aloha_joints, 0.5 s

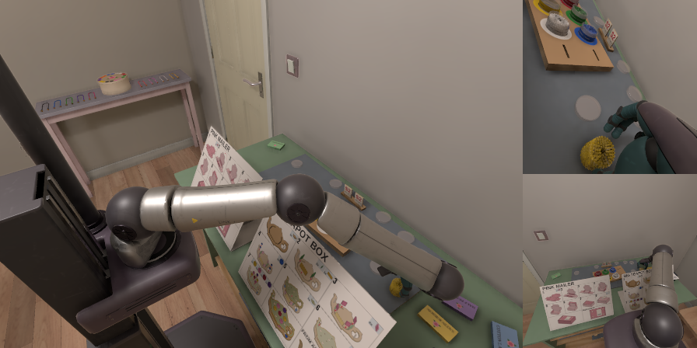R joints 35 82 -12 40 55 66 -110, 628 -318 54, 0 0 -100, 70 72 0, 49, tips 15 15 124, 24 80 126, 7 79 125, -10 40 66, -21 39 59. Torso joints 779. Base. Camera 113 -509 816, 36 70 -62, 86 -50 -7
[0.614, 1.431, -0.211, 0.698, 0.964, 1.147, -1.918, 0.51, 0.015, 0.015, 0.124, 0.024, 0.080, 0.126, 0.007, 0.079, 0.125, -0.010, 0.040, 0.066, -0.021, 0.039, 0.059, 0.779, 0.000, 0.000, 0.000]

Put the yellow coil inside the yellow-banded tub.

[0.617, 1.447, -0.208, 0.687, 0.965, 1.142, -1.921, 0.40, 0.015, 0.020, 0.124, 0.024, 0.074, 0.126, 0.006, 0.073, 0.125, -0.010, 0.040, 0.067, -0.021, 0.040, 0.059, 0.779, 0.000, 0.000, 0.000]
